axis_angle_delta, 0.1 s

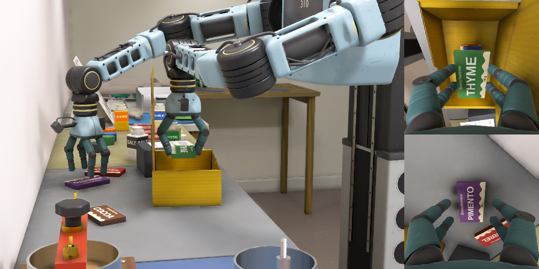R 581 -234 43, 0 0 -100, 45 -89 0, 70, tips 19 -43 131, 19 43 131, -19 43 131, -19 -43 131. L 370 -93 108, 0 0 -100, 98 -21 0, 51, tips 19 33 131, 19 -34 131, -19 -34 131, -19 33 131. Base. Camera 714 1249 385, -28 -95 -17, -96 28 0

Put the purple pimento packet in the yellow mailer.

right position: 0.0 -0.1 -0.5; rotation: -0.55 -0.77 -0.34 0.1; gripper: 7.1; thumb: 0.0 0.0 0.0; index: 0.0 0.0 0.0; middle: 0.0 0.0 0.0; ring: 0.0 0.0 0.0
left position: 0.0 0.0 -0.9; gripper: 3.6; thumb: 0.0 -1.0 -0.1; index: 0.0 1.7 -0.3; middle: 0.0 1.7 -0.3; ring: 0.0 -1.6 -0.3
base: 0.0 0.0 0.0
